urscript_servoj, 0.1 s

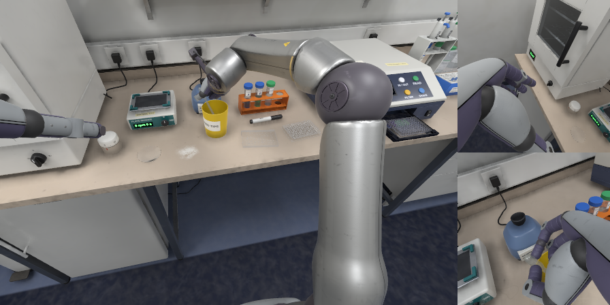R joints -6 30 76 133 -33 -83, 683 -184 150, 47 47 -74, 60 -79 -12, 0, tips 17 37 113, 24 61 114, 6 33 86, -11 28 76. L joints -83 -3 110 -55 107 164, 286 100 389, 67 -28 -68, -31 -95 9, 106, tips 17 12 136, 28 -115 137, 5 -116 138, -18 -116 134. Camera 45 -30 546, 65 -26 -72, -37 -93 0
servoj([-0.1007, 0.5230, 1.3301, 2.3285, -0.5733, -1.4508]) # right
rq_move(255) # right
set_thumb([0.017, 0.037, 0.113]) # right
set_index([0.024, 0.061, 0.114]) # right
set_middle([0.006, 0.033, 0.086]) # right
set_ring([-0.011, 0.028, 0.076]) # right
servoj([-1.4566, -0.0503, 1.9202, -0.9533, 1.8647, 2.8637]) # left
rq_move(0) # left
set_thumb([0.017, 0.012, 0.136]) # left
set_index([0.028, -0.115, 0.137]) # left
set_middle([0.005, -0.116, 0.138]) # left
set_ring([-0.018, -0.116, 0.134]) # left

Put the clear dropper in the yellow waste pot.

servoj([-0.0825, 0.5225, 1.3762, 2.2870, -0.5325, -1.4087]) # right
set_thumb([0.017, 0.038, 0.112]) # right
set_index([0.024, 0.059, 0.113]) # right
set_middle([0.005, 0.033, 0.087]) # right
set_ring([-0.011, 0.028, 0.075]) # right
